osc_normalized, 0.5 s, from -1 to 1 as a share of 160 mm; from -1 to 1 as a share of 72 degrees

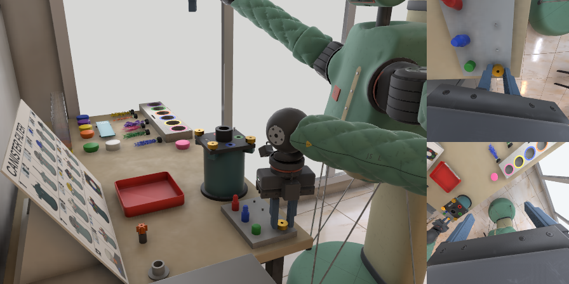R 609 -122 459, 0 0 -100, -9 -100 0, 110. L 459 418 34, 0 0 -100, -100 -3 0, 24. Base. Camera 674 1056 481, -10 -92 -37, -99 11 -1

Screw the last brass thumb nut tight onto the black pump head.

[0.000, 0.000, 0.000, 0.000, 0.000, 0.000, -1.00, 0.026, -0.122, 0.476, -0.002, 0.000, 0.273, 0.74, 0.000, 0.000, 0.000]
